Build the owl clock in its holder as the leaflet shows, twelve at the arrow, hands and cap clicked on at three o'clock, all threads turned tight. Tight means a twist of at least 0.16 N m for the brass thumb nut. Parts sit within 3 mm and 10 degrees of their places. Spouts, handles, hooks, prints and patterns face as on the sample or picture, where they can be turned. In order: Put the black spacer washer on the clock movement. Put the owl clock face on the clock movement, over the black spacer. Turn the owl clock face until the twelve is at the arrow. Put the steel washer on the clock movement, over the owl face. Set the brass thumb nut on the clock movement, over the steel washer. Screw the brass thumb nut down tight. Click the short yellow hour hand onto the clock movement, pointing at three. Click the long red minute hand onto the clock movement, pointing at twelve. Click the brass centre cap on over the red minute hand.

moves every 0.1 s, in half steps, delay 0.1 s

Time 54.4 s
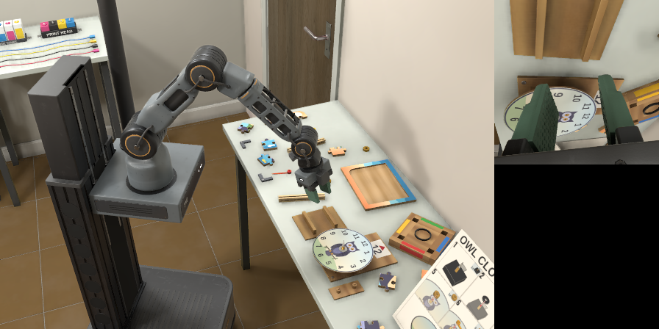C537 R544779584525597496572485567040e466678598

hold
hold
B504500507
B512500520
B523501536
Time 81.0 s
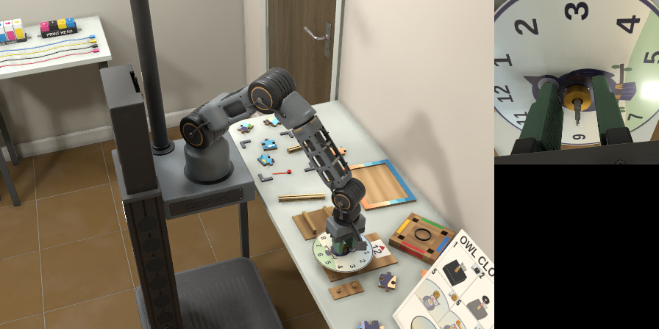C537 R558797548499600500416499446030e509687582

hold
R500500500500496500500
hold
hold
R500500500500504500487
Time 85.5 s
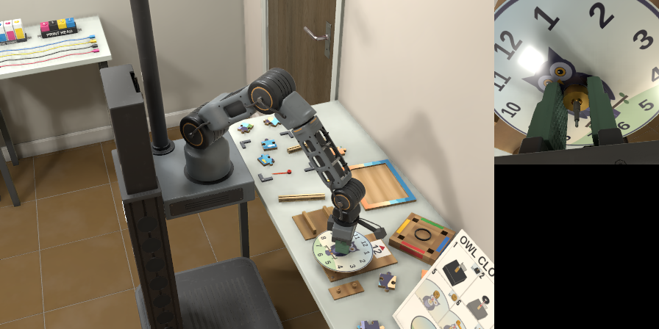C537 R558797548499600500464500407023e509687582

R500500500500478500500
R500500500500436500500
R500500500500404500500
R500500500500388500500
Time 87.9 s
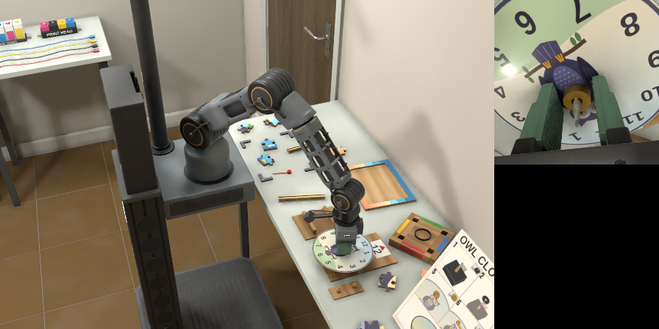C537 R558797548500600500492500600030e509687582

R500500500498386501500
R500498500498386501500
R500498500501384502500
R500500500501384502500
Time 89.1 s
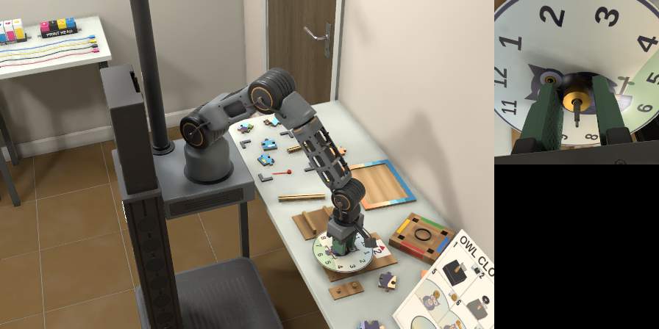C537 R558797548499600500429499429030e509687582

hold
R500500500500504500487
R500500500500514500500
R500500500500550500500
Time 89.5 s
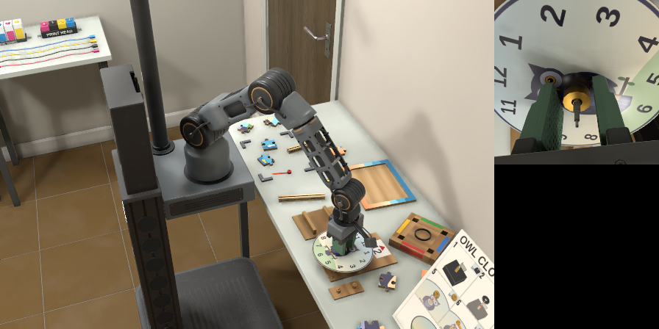C537 R558797548499600500428499431030e509687582

R500500500500590500500
R500500500500610500500
R500500500500614500500
R500500500500614500500
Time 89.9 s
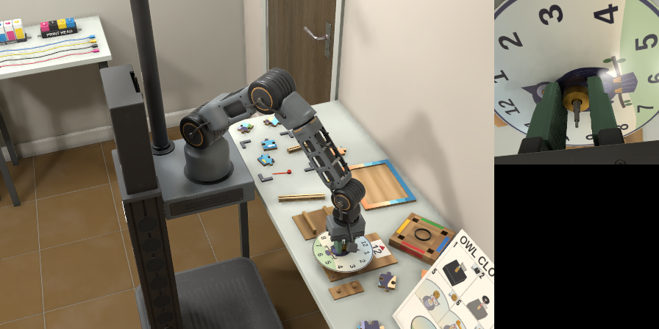C537 R557797548499600500401499487023e509687582

R500500500500614500500
R500500500499614498500
R501500502499616498500
R501500502500616500500
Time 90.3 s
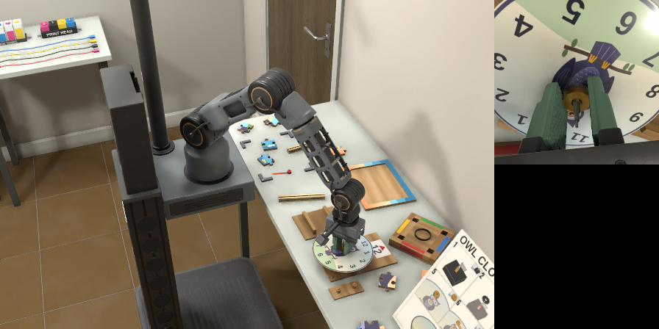C537 R557797548499600500423499564023e509687582

R502500499500614500500
R502500499500614500500
R502500499499614498500
R500500500499614498500
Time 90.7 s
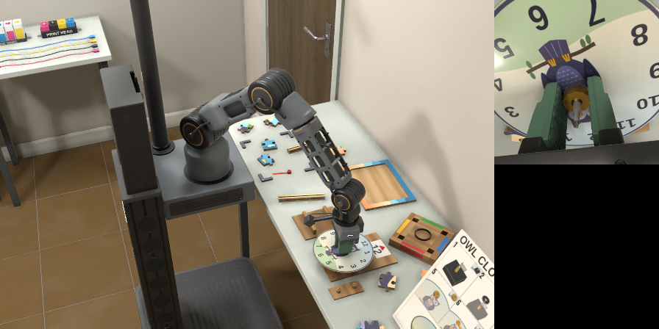C537 R557797548499600500506500600023e509687582

R500500500499610498500
R502500499500584500500
R502500499500556500500
R500500500500542500500
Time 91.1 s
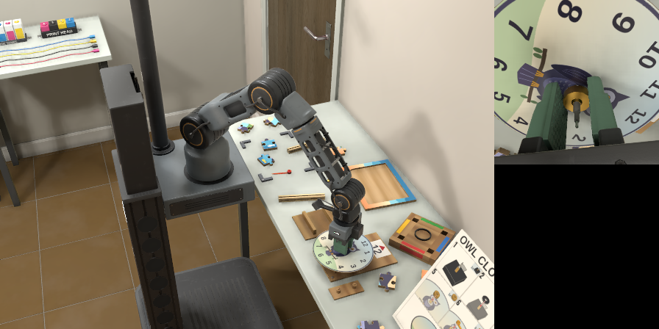C537 R557797548499600500559500580023e509687582

R500500500499538498500
R500500500500536500500
R500500500498538501500
R502500499498538501500
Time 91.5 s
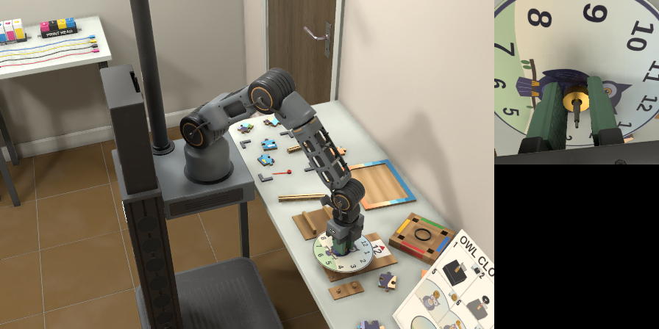C537 R557797548499600500579500561023e509687582

R500500500500538500500
R499500498500536500500
R499500498500536500500
R500500500500538500500
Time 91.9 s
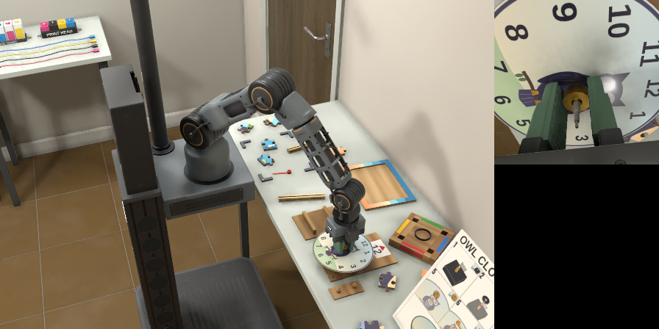C537 R557797548499600500593501537023e509687582

R502500499500544500500
R502500499500568500500
R500500500500596500500
R500500500499610498500
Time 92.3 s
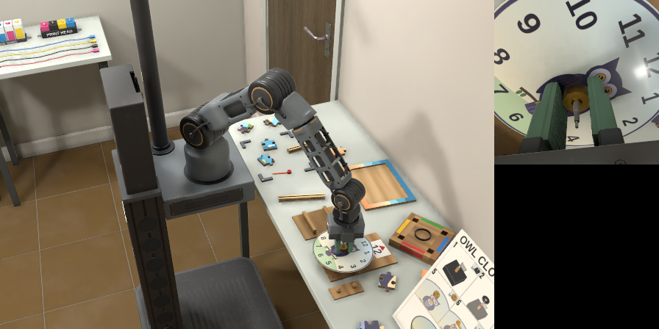C537 R558797548499600500599501486023e509687582

R499500498500614500500
R500500500500614500500
R499500498500610500500
R500500500500486500500
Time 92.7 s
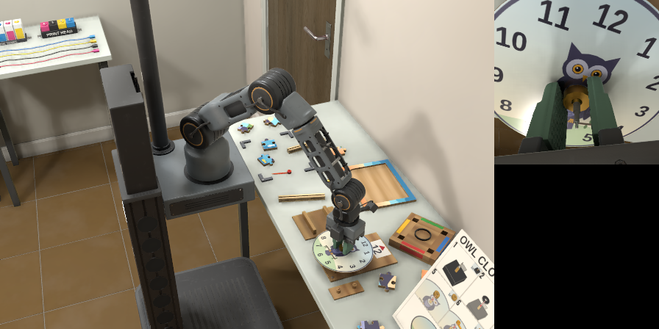C537 R558797548499600500566501425023e509687582

hold
hold
hold
hold
R500500500500516500490
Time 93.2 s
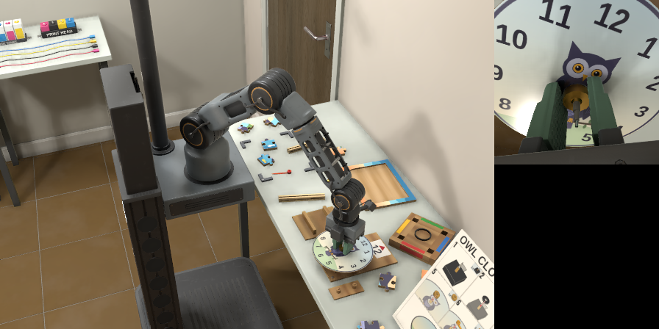C537 R557797548499600500577501436023e509687582

R500500500500534500500
R500500500500542500500
R500500500500540500500
R500500500500524500500
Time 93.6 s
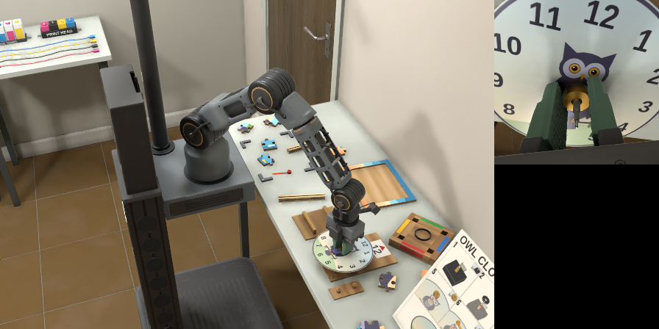C537 R557797548499600500563501422022e509687582

hold
R500500500500502500500
hold
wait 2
R500500500500522500500
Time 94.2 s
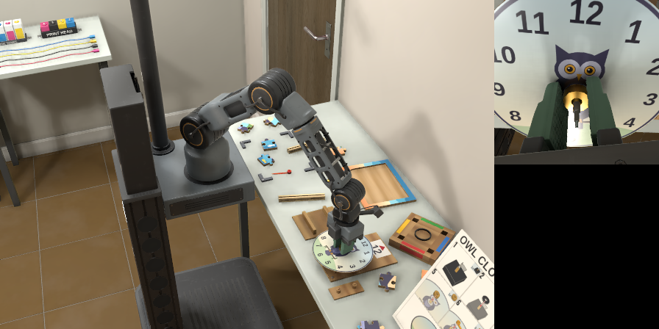C537 R557797548499600500554501416021e509687582

R500500500500542500500
R500500500500534500500
R500500500500514500504
hold
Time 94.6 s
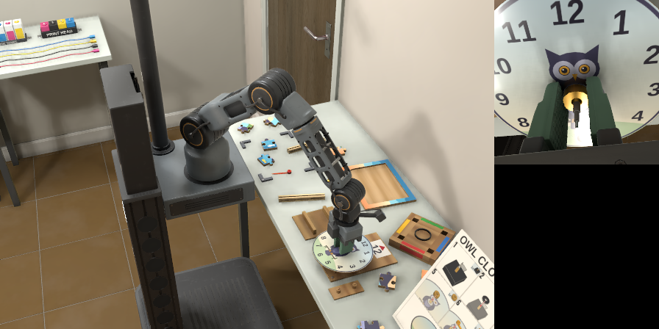C537 R558797548499600500538501407021e509687582

hold
hold
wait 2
R500500500500502500515
hold
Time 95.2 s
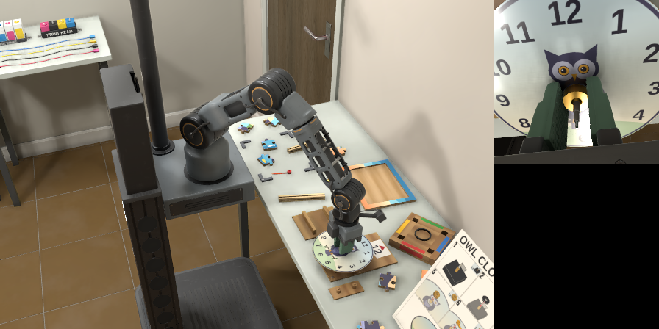C537 R558797548499600500537501407021e509687582

R500500500500500500500
hold
R500490500
R500470500
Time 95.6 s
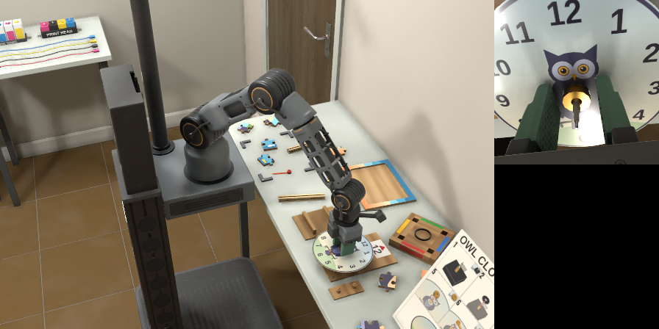C537 R558797548499600500537501407036e509687582

R500448500
R500432500
R500432500
R500444500
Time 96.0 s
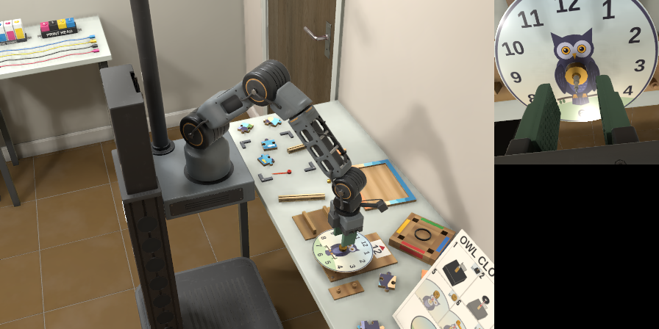C537 R558786548499600500537500407036e505682585

R500464500
hold
hold
hold
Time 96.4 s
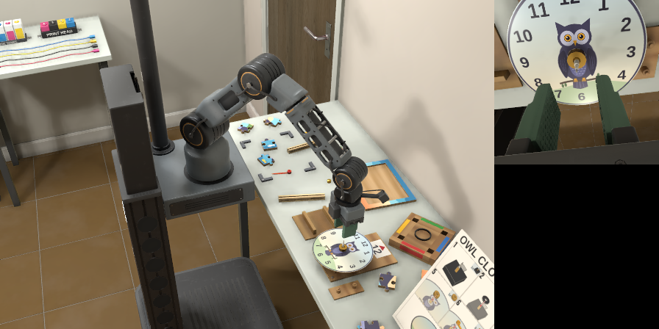C537 R558780548499600500537501407036e502678587

B499500503
B498500510
B496500522
R501498502 B493500535
B490500546
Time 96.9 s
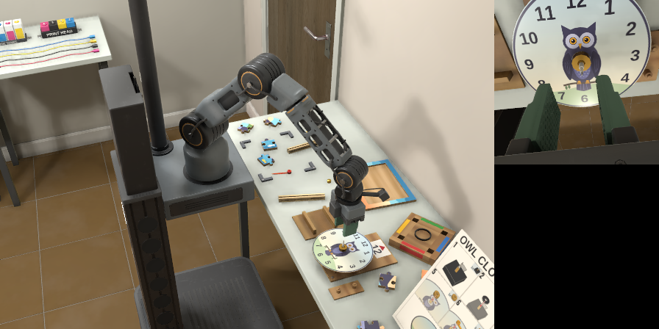C537 R559780552499600500540501408036e502679589

B488499555
R501500502 B487499563
B485499570
B484499575
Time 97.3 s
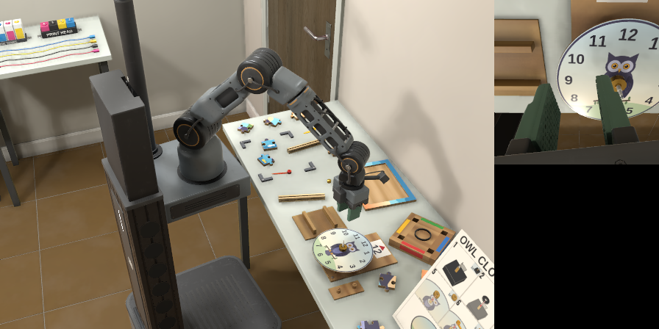C537 R563779567499600500553501415036e501679595

B483499579
B483499582
B483499582
B483499581
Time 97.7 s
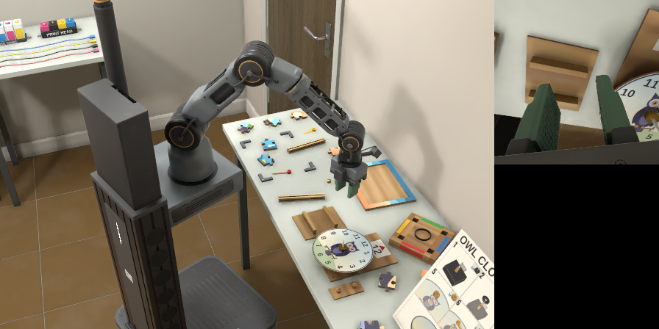C537 R563779592499600500570501429036e497679606

B483499577
B484499573
B486499566
B488499558
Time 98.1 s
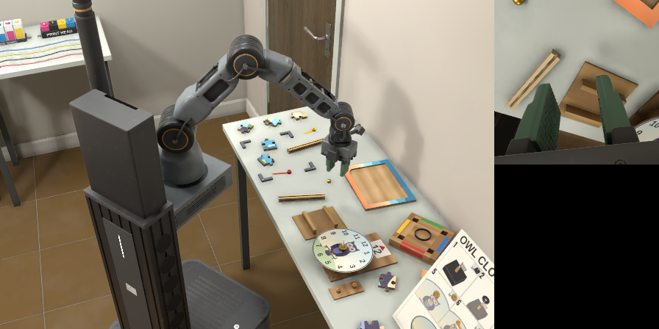C537 R559779616499600500585501447036e491679615

B490499548
B492499537
B494499526
R501500497 B497500514
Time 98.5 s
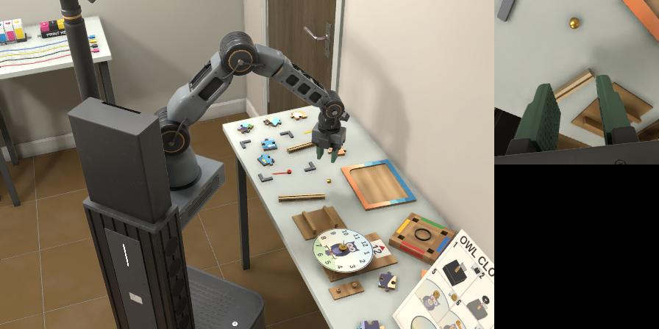C537 R553779631499600499592501460036e486679620

hold
hold
hold
hold
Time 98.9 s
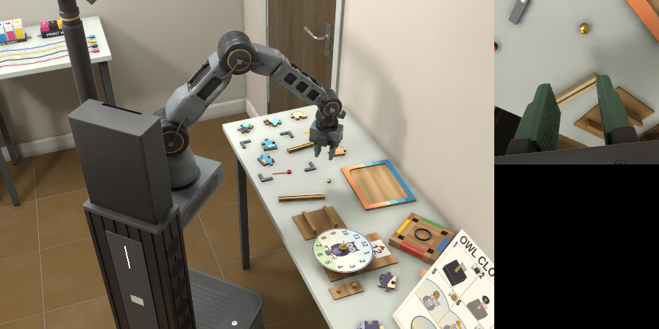C537 R552779634499600499593501462036e485678621

R499498523502496495491
R498498551502490490500
R496496577502484487500
R495496593506482486500
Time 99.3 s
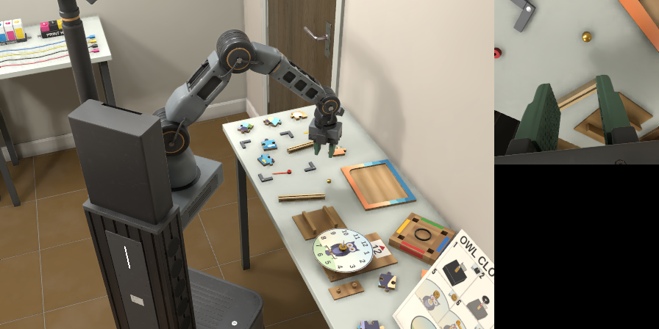C537 R551779638503600500594498465036e484678623

R494496605506480486500
R493498610507478487500
R494500612506480490500
R494500612505480493500
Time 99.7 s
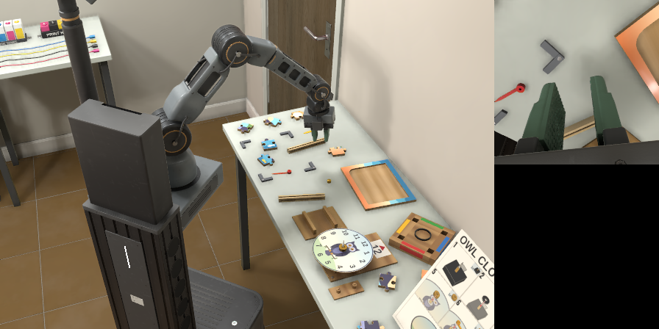C537 R550779662513599505597488481027e482679633

R492500613503482496500
R489504612499482503500
R490510609496482509500
R489514608491484514500
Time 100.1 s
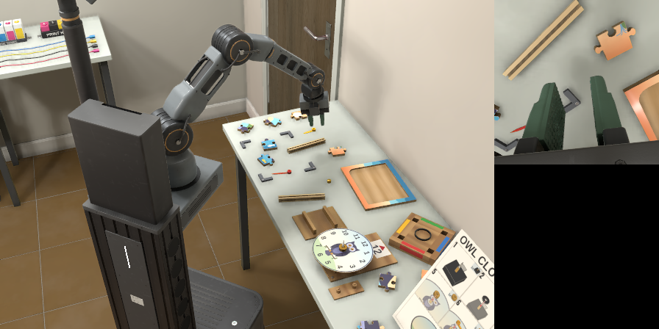C537 R549779683514599508599487492027e482683641

R488526601490486515500
R488538592490486515500
R491558573492488511500
R496570552497492506500
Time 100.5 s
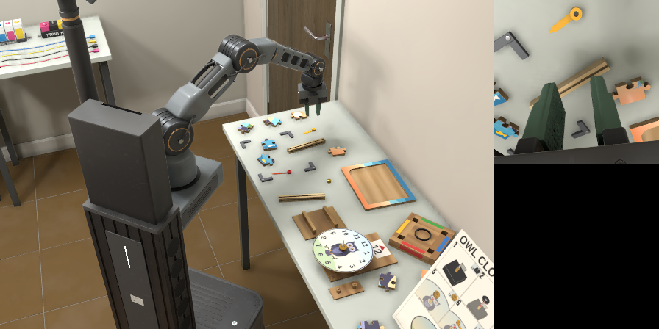C537 R547784704503600501600497503027e486698654

R499566528
R499550512
R499526503500500500500
hold
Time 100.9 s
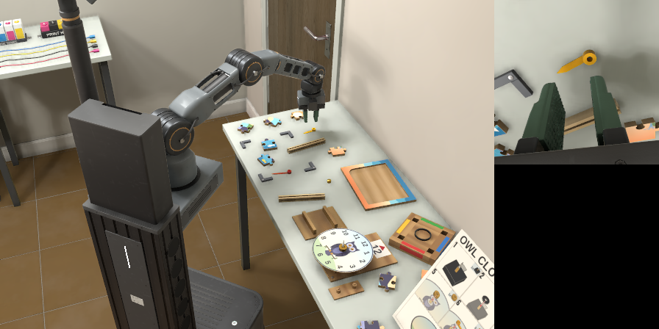C537 R546798712500600499600500507027e489712660

R502500499
hold
R502502499
R506510503500502500500
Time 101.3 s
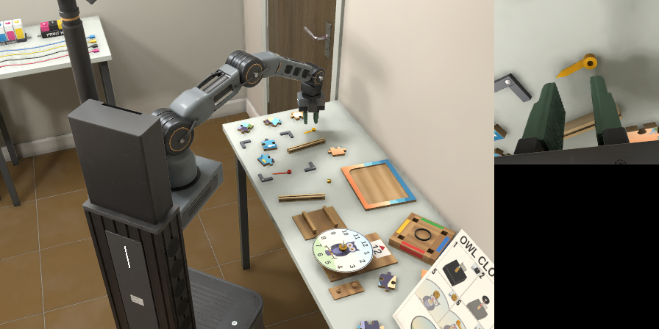C537 R546798712500600499600500507027e489713660

R514520509500504500500
R519532510500506500500
R518540509500506500500
R512540505
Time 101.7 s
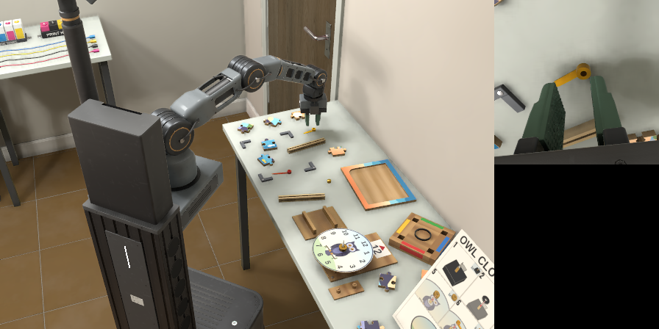C537 R549802713500600499600500505027e491719661

R504532503
R500520500
R500510500
hold
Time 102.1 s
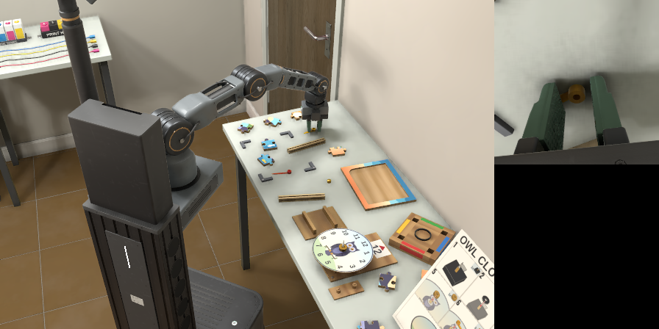C537 R550809713499600499600501503027e492726662

R500502500
R500500500500500500473
hold
hold
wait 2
